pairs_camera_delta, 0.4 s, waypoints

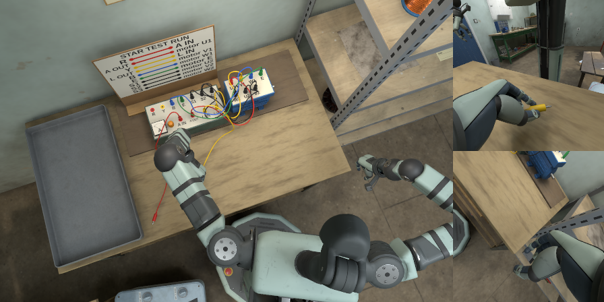R 501 82 1313, 13 52 84, -40 -75 52, 17, tips 13 18 104, 13 60 105, 5 36 63, -8 34 56. L -126 134 1410, -18 78 60, -96 -27 6, 1, tips 11 -28 105, 14 -46 106, 5 -37 59, -8 -34 53. Base. Camera 2268, 0 -24 -97

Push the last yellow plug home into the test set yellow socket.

R: position x=+0 y=+1 z=-1 rotation rx=+0.1 ry=+0.0 rz=+0.0 grip=+1 thumb thumb_x=+0 thumb_y=+0 thumb_z=+0 index index_x=+0 index_y=+0 index_z=+0 middle middle_x=+1 middle_y=+0 middle_z=+0 ring ring_x=+0 ring_y=+0 ring_z=+0 | L: position x=-19 y=-51 z=-78 rotation rx=+17.0 ry=+1.1 rz=-3.3 grip=-1 thumb thumb_x=+3 thumb_y=-16 thumb_z=-6 index index_x=+2 index_y=+16 index_z=-7 middle middle_x=+0 middle_y=+0 middle_z=-4 ring ring_x=+0 ring_y=+0 ring_z=-3 | base forward=+0 left=+0 turn_left=+0.0
